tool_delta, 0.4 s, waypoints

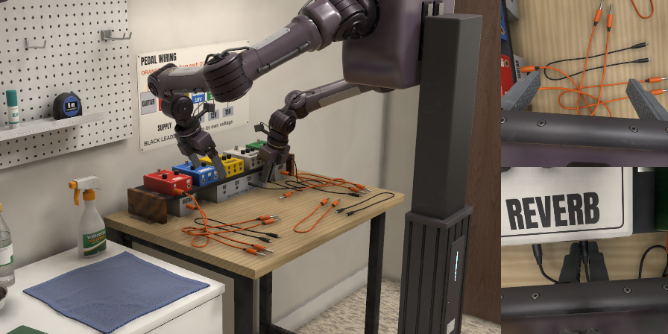R 56 702 2248, -23 95 20, 63 -1 78, 10. L -110 557 1871, 37 88 29, 62 0 -78, 110. Base. Camera 741, 0 28 96, 100 -1 0

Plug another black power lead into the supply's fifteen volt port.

R513500503501502500490 L500499500500500500500 B500500500
